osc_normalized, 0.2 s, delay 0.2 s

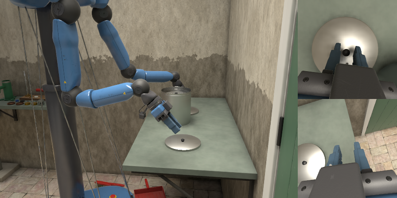R 529 -253 171, 67 -6 -74, -8 -100 0, 30. L 559 456 43, 40 7 -91, 17 -99 0, 30. Base. Camera 589 -1239 584, -17 95 -28, 99 16 -3

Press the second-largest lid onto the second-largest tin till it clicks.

[0.000, 0.000, 0.000, 0.000, 0.000, 0.000, 0.37, 0.000, 0.000, -0.008, 0.000, 0.000, 0.000, 0.37, 0.000, 0.000, 0.000]
